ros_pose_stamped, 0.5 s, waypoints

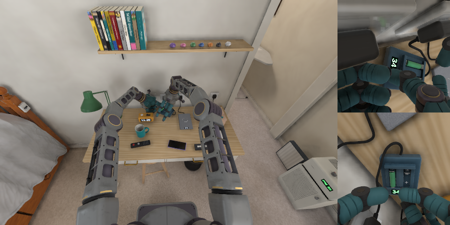R 1007 -50 88, 23 16 -96, -84 53 -11, 17, tips 0 -24 208, 37 164 206, 0 21 211, -37 161 210. L 1020 37 53, 25 -59 -77, -28 -80 52, 0, tips 0 -1 232, 37 -18 173, 0 -18 174, -37 -18 173. Camera 60 -3 987, 69 -3 -72, -5 -100 0
right_pose: {position: {x: 1.0073, y: -0.0496, z: 0.0880}, orientation: {x: -0.486, y: 0.863, z: 0.013, w: 0.139}}
right_gripper: {position: 0.0171}
right_thumb: {thumb_x: 0.0000, thumb_y: -0.0244, thumb_z: 0.2079}
right_index: {index_x: 0.0368, index_y: 0.1642, index_z: 0.2064}
right_middle: {middle_x: 0.0000, middle_y: 0.0210, middle_z: 0.2107}
right_ring: {ring_x: -0.0368, ring_y: 0.1609, ring_z: 0.2097}
left_pose: {position: {x: 1.0197, y: 0.0373, z: 0.0532}, orientation: {x: 0.936, y: -0.098, z: 0.162, w: 0.297}}
left_gripper: {position: 0.0000}
left_thumb: {thumb_x: 0.0000, thumb_y: -0.0005, thumb_z: 0.2321}
left_index: {index_x: 0.0368, index_y: -0.0178, index_z: 0.1732}
left_middle: {middle_x: 0.0000, middle_y: -0.0183, middle_z: 0.1735}
left_ring: {ring_x: -0.0368, ring_y: -0.0177, ring_z: 0.1732}

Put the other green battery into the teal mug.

right_pose: {position: {x: 1.0111, y: -0.0507, z: 0.0836}, orientation: {x: -0.485, y: 0.863, z: 0.005, w: 0.142}}
right_gripper: {position: 0.0172}
right_thumb: {thumb_x: 0.0000, thumb_y: -0.0247, thumb_z: 0.2076}
right_middle: {middle_x: 0.0000, middle_y: 0.0211, middle_z: 0.2106}
right_ring: {ring_x: -0.0369, ring_y: 0.1658, ring_z: 0.2048}
left_pose: {position: {x: 1.0190, y: 0.0366, z: 0.0476}, orientation: {x: 0.937, y: -0.098, z: 0.160, w: 0.295}}
left_thumb: {thumb_x: 0.0000, thumb_y: -0.0033, thumb_z: 0.2307}
left_index: {index_x: 0.0369, index_y: -0.0178, index_z: 0.1735}
left_middle: {middle_x: 0.0000, middle_y: -0.0182, middle_z: 0.1736}
left_ring: {ring_x: -0.0369, ring_y: -0.0178, ring_z: 0.1735}
